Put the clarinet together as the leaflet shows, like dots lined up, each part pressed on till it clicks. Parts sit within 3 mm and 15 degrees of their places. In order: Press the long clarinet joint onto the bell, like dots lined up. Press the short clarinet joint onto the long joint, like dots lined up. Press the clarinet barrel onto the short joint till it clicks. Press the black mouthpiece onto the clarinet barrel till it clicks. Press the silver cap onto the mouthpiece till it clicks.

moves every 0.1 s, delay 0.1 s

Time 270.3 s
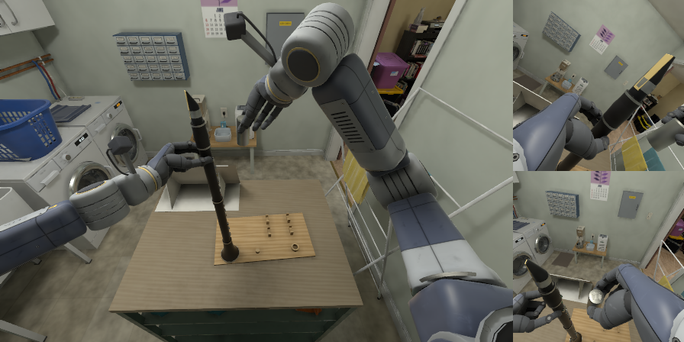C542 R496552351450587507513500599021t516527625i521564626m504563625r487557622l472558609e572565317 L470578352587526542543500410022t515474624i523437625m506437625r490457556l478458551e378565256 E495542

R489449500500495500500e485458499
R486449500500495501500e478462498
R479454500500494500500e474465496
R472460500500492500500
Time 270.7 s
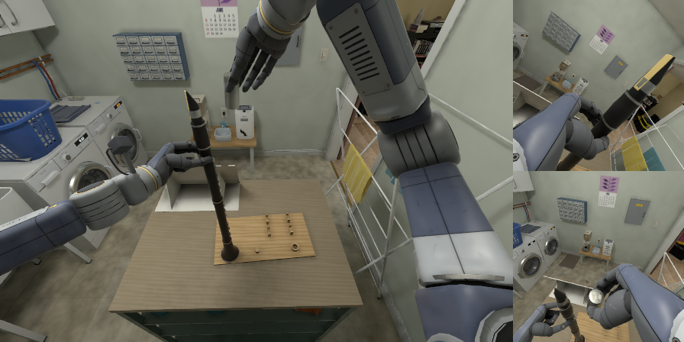C542 R491530351450587502506501600021t516527625i521564626m504563625r487557622l472558609e566544316 L470578352587526542543500410022t515474624i523437625m506437625r490457556l478458551e378565256 E495542

R465474501501491500500
R461490501501492500500e462494498
R471505501500495500500e473507501
R486514500500497501500t502530489e491514504
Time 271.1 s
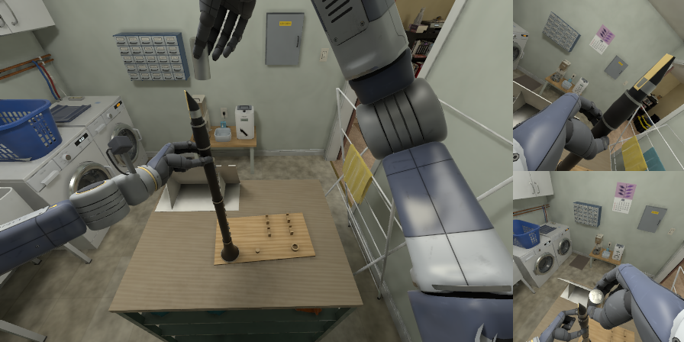C542 R476518352451587496493500600021t516527625i521564626m504563625r487557622l472558609e551534314 L470578352587526542543500410022t515474624i523437625m506437625r490457556l478458551e378565256 E495542

R498512500e501512504
R503504499e500505502
hold
hold
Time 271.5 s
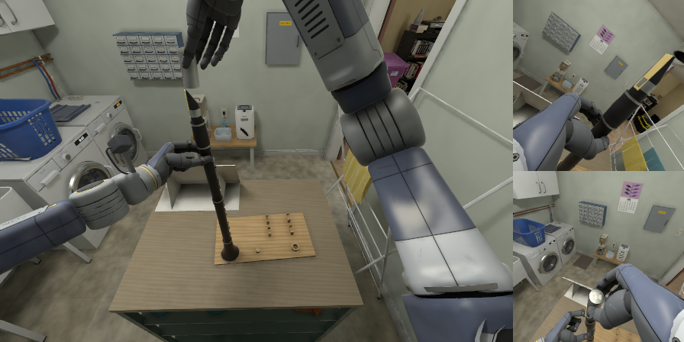C542 R472522352450587495491501600021t515527625i521564626m504563625r487557622l472558609e549538315 L470577352587526542543500410022t515474624i523437625m506437625r490457556l478458551e378565256 E495542

hold
R500500499
hold
R502501499
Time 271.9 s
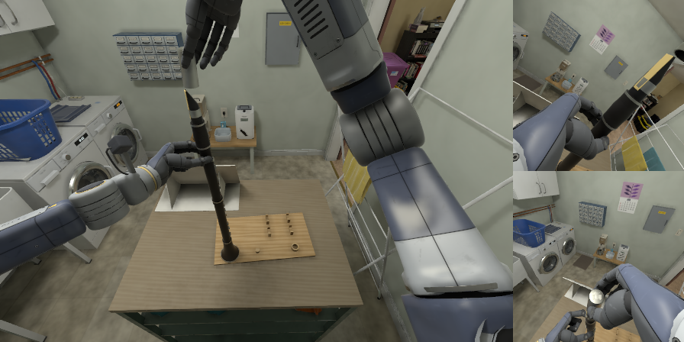C542 R472522352450587495491500600021t515527625i521564626m504563625r487557622l472558609e549538315 L470577352587526542543500410022t515474624i523437625m506437625r490457556l478458551e378565256 E495542

hold
hold
Lt496479494i500510497
hold
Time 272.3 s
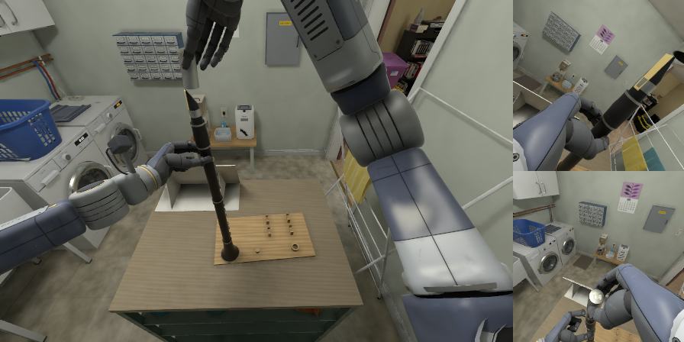C542 R472522352450587495491500600021t515527625i521564626m504563625r487557622l472558609e549538315 L470577352587526542543500410022t515474624i523437625m506437625r490457556l478458551e378565256 E495542

R502499498500500499500 L502500498
R505499496 L506500496501500501500
R507499494501500498500 L509500495502500502500t496481494i498509497
R509499494501500498500 L510500494502500503500m500509496
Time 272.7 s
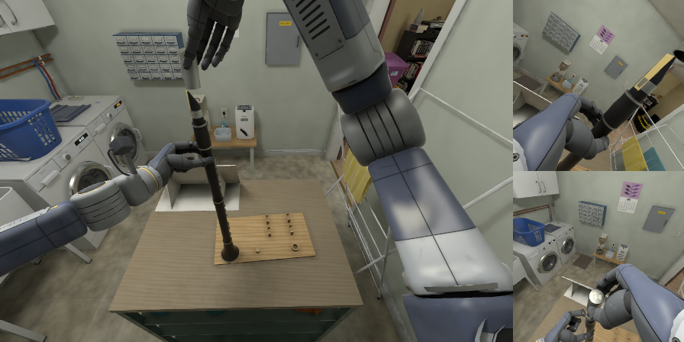C542 R473522351451587495491500600021t515527625i521564626m504563625r487557622l472558609e550538315 L471578351587526542543501410022t515474624i524437625m506437625r490457556l478458551e378566256 E495542

R509499494501500498500 L510500494
R508499495501500498500 L510500494501500502500
R506499496501500498500 L509500495501500502500t496479494m499510496
R504499497 Lt497479494i499510497
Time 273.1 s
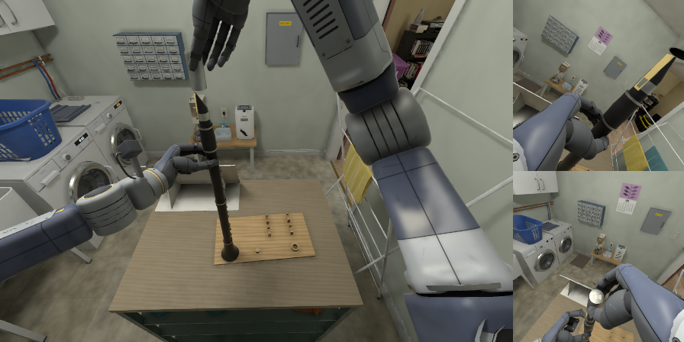C542 R476522350454589496491499600021t515527625i521564626m504563625r487557622l472558609e551538315 L474578349586528542543503410022t515474624i523437625m507436625r490457556l478458551e379568258 E495542

hold
R501499498
Lt497480494
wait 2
R503499498
hold
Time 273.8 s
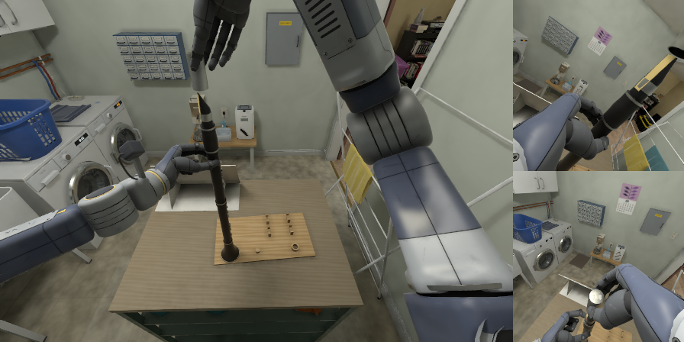C542 R477522349455589497491499600021t515527625i521564626m504563625r487557622l472558609e551537315 L475578349586529542543504410022t514474624i524437625m506436625r490457556l478458551e379568259 E495542

hold
hold
R502504498
R502510498
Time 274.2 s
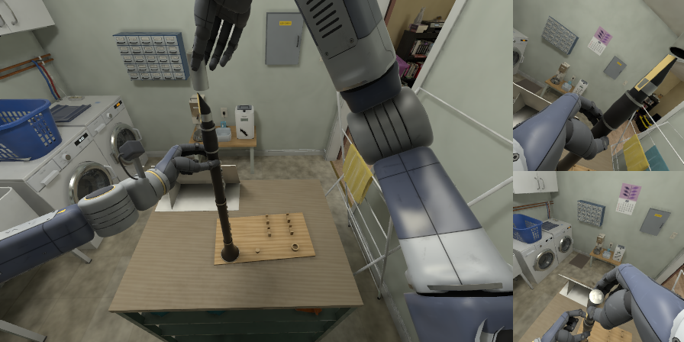C542 R477522349455589497491499600021t515527625i521564626m504563625r487557622l472558609e552537315 L475578349586529542543504410022t514474624i524437625m506436625r490457556l478458551e379568259 E495542

R502513499
R502513499
R501512499
R501513499
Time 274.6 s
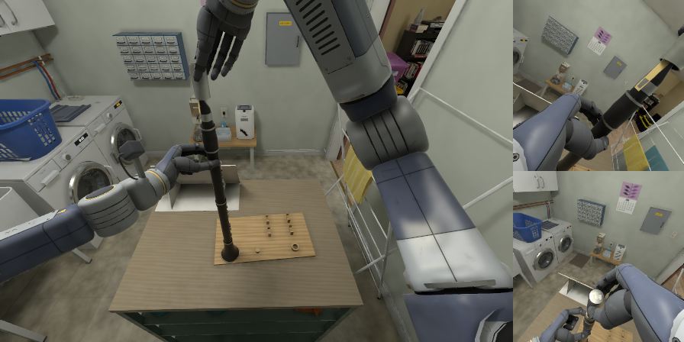C542 R477527349455589497491499600021t515527625i521564626m504563625r487557622l472558609e553542316 L475578349586529542543504410022t514474624i524437625m506436625r490457556l478458551e379568259 E495542

R501513498
R502513498t502530489
R502513499 Lt498480494i499509497
R502513499
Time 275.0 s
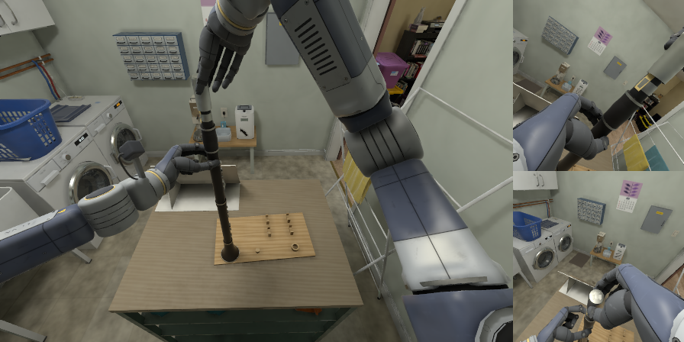C542 R477533349455589497491499600021t515527625i521564626m504563625r487557622l472558609e554547318 L475578349586529542543504410022t514474624i524437625m506436625r490457556l478458551e379568259 E495542

R502512499e507507501
R502510499e505507501
R501506498e501506501
Re501501500
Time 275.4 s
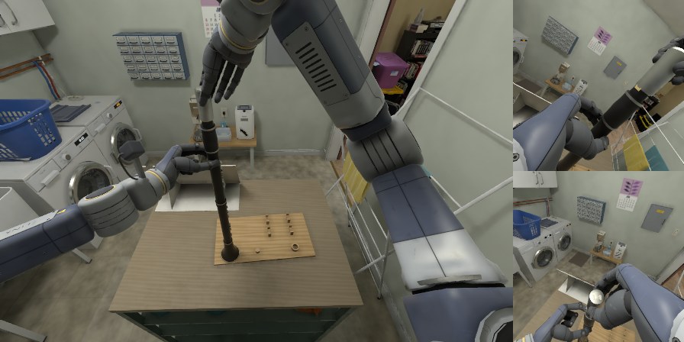C542 R477538349455589497491499600021t515527625i521564626m504563625r487557622l472558609e557550318 L475578349586529542543504410022t514474624i524437625m506436625r490457556l478458551e379568259 E495542

hold
hold
R502499499500499500500t502523493i500484495m500492497
Rt500508498i500494498m500497499 Lt499479494i499510497
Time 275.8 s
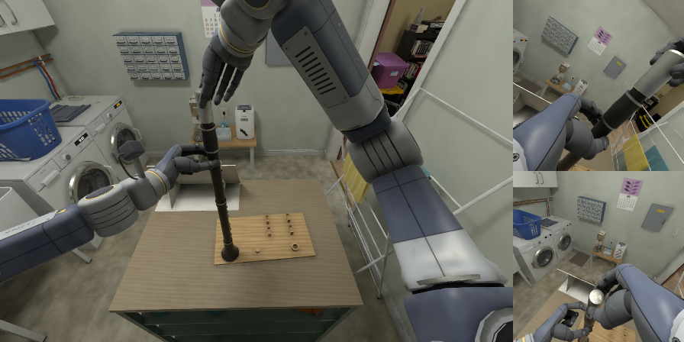C542 R477539349455589497491499600021t515527625i521564626m504564625r487557622l472558609e557550318 L475578349586529542543504410022t514474624i524437625m506436625r490457556l478458551e379568259 E495542

Rt500499500i500501500m500501500r500501500l500501500
R501498499t500498500i499502500m500502500r500503500l500503500
R501493498t500498500i499503500m500503500r500504500l500504500
R501487498t500497500i499504500m500504500r500505500l500505500
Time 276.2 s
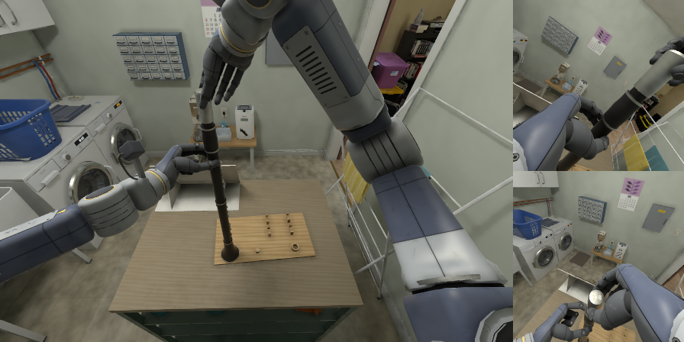C542 R477539349455589496490499599025t514525625i521566626m504565626r487558622l472560609e557550318 L475578349586529542543504410022t515474624i524437625m506436625r490457556l478458551e379568259 E495542

R501481498500501500500t501491499i500511499m500511499r500517500l500514501
R501478498t501493499i501509499m500509499l500514500
R501481499t500496500i501505499m500506500l500512500
R502486499 Lt499480494
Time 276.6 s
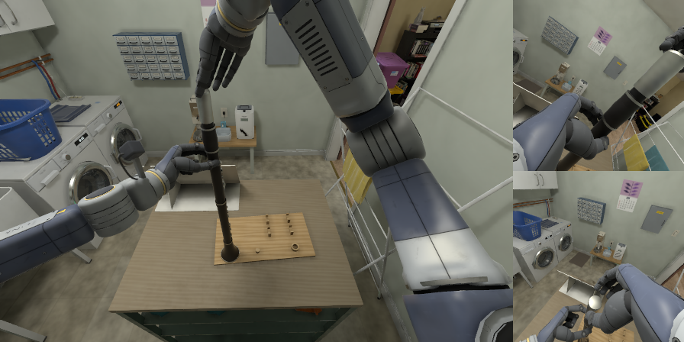C542 R477531349455589497491499600042t515518624i521575626m504575625r487573622l472573610e554545317 L475578349586529542543504410022t515474624i524437625m506436625r490457556l478458551e379568259 E495542

R502492499
Rt500501500
hold
hold
R501500498503498499500t500505500i500496500m500495500r500494500l500496500
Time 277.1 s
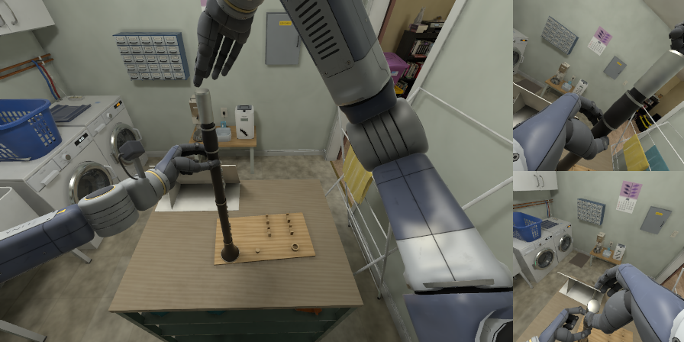C542 R477528349455589496491499600043t515518624i521576625m504576625r487576622l472578610e553542317 L475578349586529542543504410022t515474624i524437625m506436625r490457556l478458551e379568259 E495542

R501500498507496498500
R500500498510494497500t500505500i500496500m500495500r500494500l500496500
R500500497512492495500t500504500i500496500m500495500r500494500l500496500
R500501497514491494500t500504500i500496500m500495500r500494500l500496500
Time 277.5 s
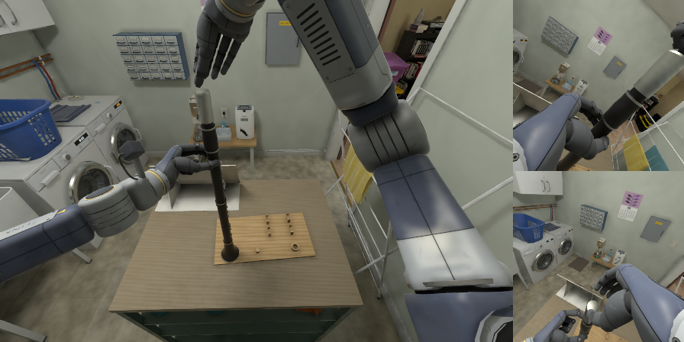C542 R477528349458591502485491598034t515522624i521572625m504571625r487570622l472574610e555543317 L475578349586529542543504410022t515474624i524437625m506436625r490457556l478458551e379568259 E495542

R500501498515491495500t500504500i500496500m500495500r500494500l500495500
R500501497515491495500t500504500i500496500m500495500r500494500l500495500
R501501497515491494500t500505500i500496500m500495500r500494500l500494500
R501501497515491494500t500505500i500496500m500495500r500494499l500494500e513504500
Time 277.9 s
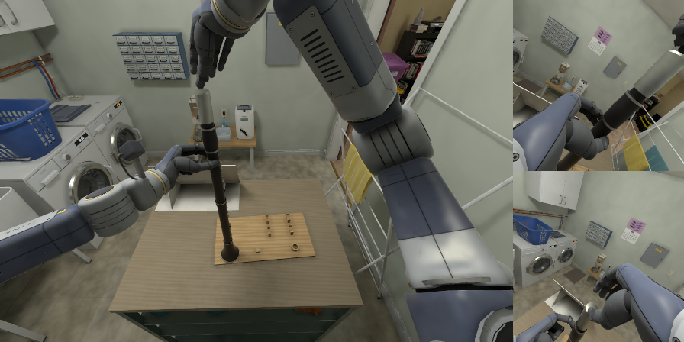C542 R476528349464592517470472591024t515527625i521567625m504565626r487563622l472569610e558545317 L475578349586529542543504410022t515474624i524437625m506436625r490457556l478458551e379568259 E495542

R500501497515491495500t500505500i500496500m500494500r500494499l500494500
R500501497514491495500t500505500i500496500m500494500r500494500l500494500
R501502497513492495500t500505500i500496500m500494500r500495500l500494500
R501501498510494497500t500505500i500496500m500494500r500496500l500494500 Lt500480494i498510497
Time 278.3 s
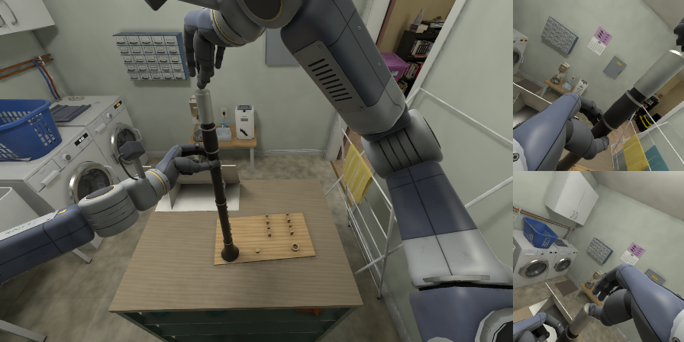C542 R476529349469589533455456578012t515533625i521562625m504558626r487555622l472561610e562547317 L475578349586529542543504410022t515474624i524437625m506436625r490457556l478458551e379568259 E495542

R501500498506496498500t500505500i500496500m500494500l500494500
R501500499503498499500t500505500i500495500
Rt500505500i500495500
Rt500504500i500495500
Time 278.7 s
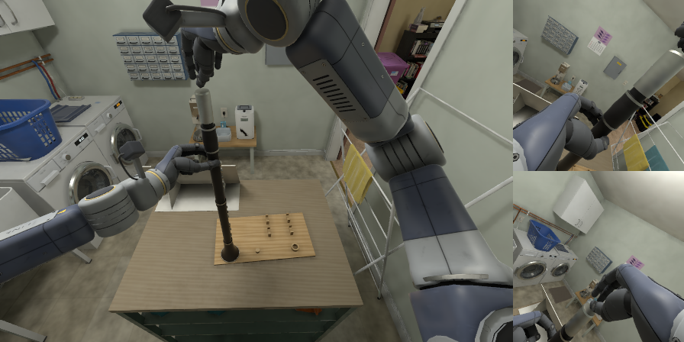C542 R476530349470587540449450570000t515539625i521557625m504551626r487551622l472554610e564549317 L475578349586529542543504410022t515474624i524437625m506436625r490457556l478458551e379568259 E495542

Ri500496500
Rt501512496i499495498m500497498
R502501498t502524489i499489494m501494496
R502503498t503527487i499487494m501493496
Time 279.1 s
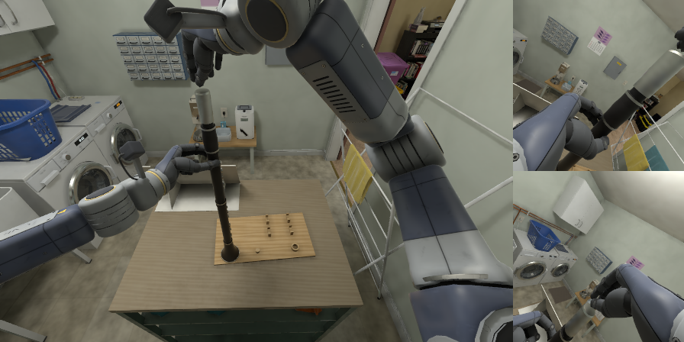C542 R476530349470586540449450570000t515543625i521553626m504550625r487551621l472553610e565549317 L475578349586529542543504410022t515474624i524437625m506436625r490457556l478458551e379568259 E495542

R502504498t503520490i499489495m501495497
R502504498t501509496i499493498m500498499
R501504498500500499500t500500499i499498499m499500500
R501504498t500499499i500499499
